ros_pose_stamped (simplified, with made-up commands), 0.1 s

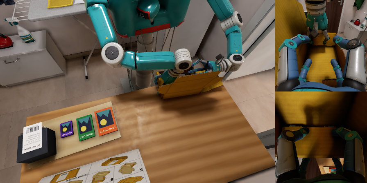R 438 -57 40, -3 -26 -97, 62 -76 18, 68, tips 0 -43 123, 39 0 123, 0 39 123, -38 0 123. L 441 105 100, -11 -98 -16, -72 -3 69, 72, tips 0 43 123, 42 0 123, 0 -43 123, -44 0 123. Base. Camera 781 -302 708, -47 14 -87, 30 95 -1
right_pose: {position: {x: 0.4382, y: -0.0566, z: 0.0397}, orientation: {x: 0.937, y: 0.323, z: -0.058, w: 0.117}}
right_gripper: {position: 0.0681}
right_thumb: {thumb_x: 0.0000, thumb_y: -0.0428, thumb_z: 0.1233}
right_index: {index_x: 0.0388, index_y: 0.0000, index_z: 0.1226}
right_middle: {middle_x: 0.0000, middle_y: 0.0386, middle_z: 0.1226}
right_ring: {ring_x: -0.0382, ring_y: 0.0000, ring_z: 0.1225}
left_pose: {position: {x: 0.4414, y: 0.1055, z: 0.0995}, orientation: {x: 0.685, y: -0.332, z: 0.217, w: 0.611}}
left_gripper: {position: 0.0720}
left_thumb: {thumb_x: 0.0000, thumb_y: 0.0427, thumb_z: 0.1233}
left_index: {index_x: 0.0422, index_y: 0.0000, index_z: 0.1233}
left_middle: {middle_x: 0.0000, middle_y: -0.0427, middle_z: 0.1231}
left_ring: {ring_x: -0.0439, ring_y: 0.0000, ring_z: 0.1235}
base: {forward: 0.0000, left: 0.0000, turn_left: 0.000}

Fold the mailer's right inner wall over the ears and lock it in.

right_pose: {position: {x: 0.4382, y: -0.0600, z: 0.0345}, orientation: {x: 0.929, y: 0.318, z: -0.089, w: 0.170}}
right_gripper: {position: 0.0502}
right_thumb: {thumb_x: 0.0000, thumb_y: -0.0333, thumb_z: 0.1218}
right_index: {index_x: 0.0279, index_y: 0.0000, index_z: 0.1211}
right_middle: {middle_x: 0.0000, middle_y: 0.0281, middle_z: 0.1211}
right_ring: {ring_x: -0.0281, ring_y: 0.0000, ring_z: 0.1210}
left_pose: {position: {x: 0.4401, y: 0.1057, z: 0.0924}, orientation: {x: 0.683, y: -0.330, z: 0.217, w: 0.614}}
left_gripper: {position: 0.0752}
left_thumb: {thumb_x: 0.0000, thumb_y: 0.0430, thumb_z: 0.1232}
left_index: {index_x: 0.0425, index_y: 0.0000, index_z: 0.1233}
left_middle: {middle_x: 0.0000, middle_y: -0.0455, middle_z: 0.1232}
left_ring: {ring_x: -0.0490, ring_y: 0.0000, ring_z: 0.1225}
base: {forward: -0.0001, left: 0.0000, turn_left: 0.000}
